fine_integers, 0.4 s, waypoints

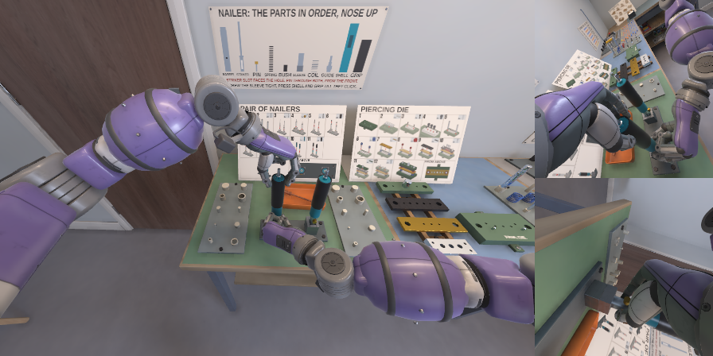R 489 41 854, 93 14 -34, -14 99 1, 7, tips 14 32 124, 15 63 125, 7 44 63, -10 42 56. L 492 43 1001, 0 -3 -100, -40 92 -3, 30, tips 15 -24 125, 25 -68 125, 6 -69 126, -10 -43 56. Base. Head 10 42. Camera 177 14 1294, 73 13 -67, 17 -99 0
48925,4116,85423,-1350,19148,1028,717,1366,3164,12406,1514,6343,12547,682,4420,6286,-994,4246,5594,49246,4265,100111,6422,-30727,519,2957,1523,-2397,12476,2455,-6778,12490,626,-6929,12556,-1010,-4285,5589,0,0,0,1728,7334

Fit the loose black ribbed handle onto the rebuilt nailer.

48583,4067,85517,-1370,19151,1026,1470,1454,2554,12407,1513,6880,12554,685,4373,6633,-994,4153,5941,49179,4251,102056,6295,-30751,501,4308,1523,-1464,12430,2463,-7736,12495,629,-7778,12500,-1010,-4185,5939,-4,-2,0,1719,7328
